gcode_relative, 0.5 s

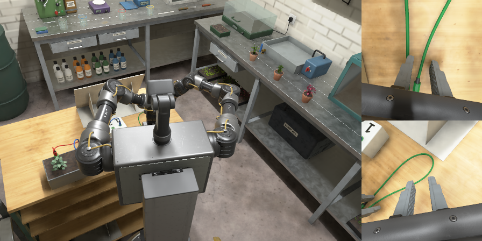R 660 -94 128, 25 59 -76, 92 -39 0, 24. L 508 -30 18, 16 1 -99, 6 -100 0, 28. Base. Camera -623 134 1257, 69 -20 -69, -21 -97 7

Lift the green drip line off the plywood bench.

T2 G91 G1 X-0.1 Y-0.2 Z-0.8 A0.0 B0.0 C0.0 S0.1
